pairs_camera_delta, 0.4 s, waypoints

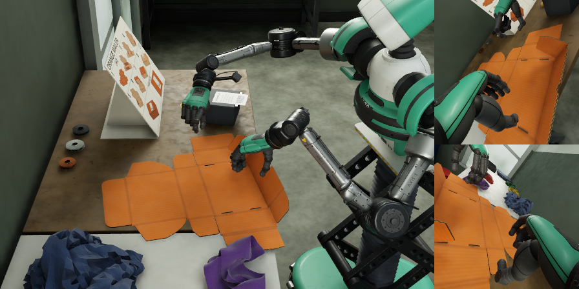R -56 -39 1708, -8 97 22, -22 20 -95, 34, tips 16 13 110, 15 80 111, 6 44 75, -10 40 67, -21 39 60. L 98 65 1531, -7 82 57, 86 34 -38, 46, tips 15 -17 125, 21 -77 125, 4 -78 126, -12 -78 122, -28 -81 109. Base. Camera 1011, 1 -83 -56

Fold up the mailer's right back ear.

R: position x=-53 y=+31 z=+23 rotation rx=-4.5 ry=-4.7 rz=-1.2 grip=-1 thumb thumb_x=+0 thumb_y=+1 thumb_z=+0 index index_x=+0 index_y=+0 index_z=+0 middle middle_x=+0 middle_y=+0 middle_z=+0 ring ring_x=+0 ring_y=+0 ring_z=+0 little little_x=-1 little_y=+0 little_z=+0 | L: position x=+55 y=-14 z=+20 rotation rx=+1.7 ry=-26.2 rz=-15.6 grip=-5 thumb thumb_x=+0 thumb_y=-2 thumb_z=+0 index index_x=+1 index_y=+2 index_z=+0 middle middle_x=+0 middle_y=+4 middle_z=+0 ring ring_x=+0 ring_y=+2 ring_z=+0 little little_x=+0 little_y=+5 little_z=+0 | base forward=+0 left=+0 turn_left=+0.0
